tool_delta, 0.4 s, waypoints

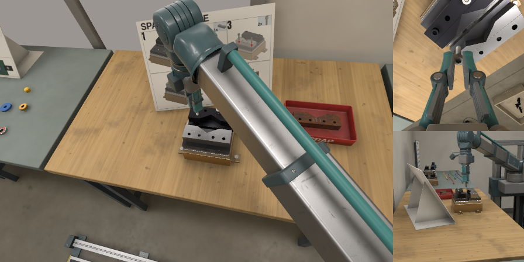R -60 456 367, 0 100 0, 57 0 -82, 10. Base. Camera 638, -11 84 52, 99 12 0

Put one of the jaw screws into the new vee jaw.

R462517504500500400490 B499500500
